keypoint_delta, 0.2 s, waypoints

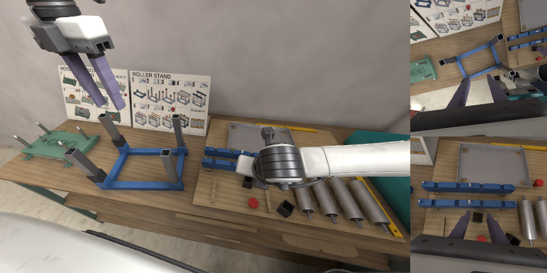R 165 439 244, 13 90 42, 96 0 -29, 49. L -245 187 309, 0 100 0, 96 0 -27, 50. Base. Head 15 45. Camera 526, 0 71 70, 100 0 0

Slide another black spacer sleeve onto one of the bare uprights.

R499510501501500501501500501 L501500500495500501503500499 B500500499
